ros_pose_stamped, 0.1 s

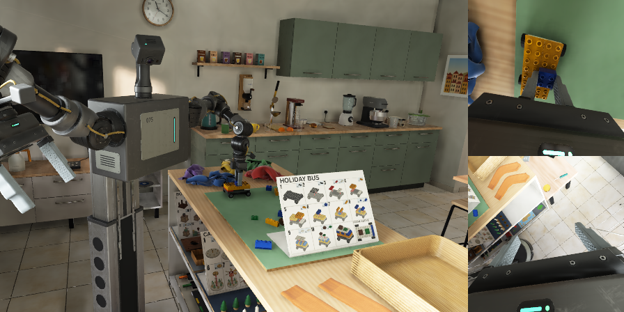R 455 -674 489, 49 27 -83, 40 -91 -6, 110. L 173 572 88, 0 0 -100, 76 -66 0, 30. Base. Camera 975 -1013 702, -45 85 -26, 88 48 5
right_pose: {position: {x: 0.4552, y: -0.6741, z: 0.4890}, orientation: {x: -0.938, y: -0.190, z: -0.277, w: 0.088}}
right_gripper: {position: 0.1100}
left_pose: {position: {x: 0.1725, y: 0.5716, z: 0.0880}, orientation: {x: -0.910, y: -0.415, z: -0.001, w: 0.001}}
left_gripper: {position: 0.0304}
base: {forward: 0.0000, left: 0.0000, turn_left: 0.000}

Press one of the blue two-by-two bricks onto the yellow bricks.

right_pose: {position: {x: 0.4561, y: -0.6720, z: 0.4898}, orientation: {x: -0.938, y: -0.190, z: -0.277, w: 0.087}}
left_pose: {position: {x: 0.1725, y: 0.5725, z: 0.0811}, orientation: {x: -0.910, y: -0.415, z: 0.001, w: -0.001}}
left_gripper: {position: 0.0002}
base: {forward: -0.0001, left: 0.0000, turn_left: 0.000}
